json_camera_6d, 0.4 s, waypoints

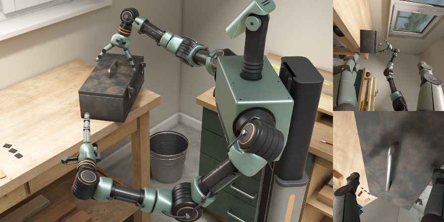R -244 -216 2062, -35 87 35, 94 32 15, 126, tips 0 -75 146, 12 92 136, -12 99 132. L -262 79 1528, -8 -60 80, -1 -80 -60, 126, tips 0 75 145, 12 -74 147, -12 -74 147. Camera 1969, 1 -85 -53
{"right": {"position": [-0.244, -0.216, 2.062], "rotation": [-0.020, -0.385, 0.923, 0.936, 0.316, 0.152], "gripper": 0.126, "thumb": [0.000, -0.075, 0.146], "index": [0.012, 0.092, 0.136], "middle": [-0.012, 0.099, 0.132]}, "left": {"position": [-0.262, 0.079, 1.528], "rotation": [-0.996, 0.057, -0.064, -0.007, -0.799, -0.601], "gripper": 0.126, "thumb": [0.000, 0.075, 0.145], "index": [0.012, -0.074, 0.147], "middle": [-0.012, -0.074, 0.147]}}

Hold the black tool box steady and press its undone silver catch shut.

{"right": {"position": [-0.225, -0.274, 2.039], "rotation": [-0.012, -0.406, 0.914, 0.900, 0.394, 0.187], "gripper": 0.126, "thumb": [0.000, -0.075, 0.145], "index": [0.012, 0.076, 0.146], "middle": [-0.012, 0.075, 0.147]}, "left": {"position": [-0.261, 0.078, 1.527], "rotation": [-0.996, 0.056, -0.065, -0.006, -0.799, -0.602], "gripper": 0.126, "thumb": [0.000, 0.075, 0.145], "index": [0.012, -0.074, 0.147], "middle": [-0.012, -0.074, 0.147]}}
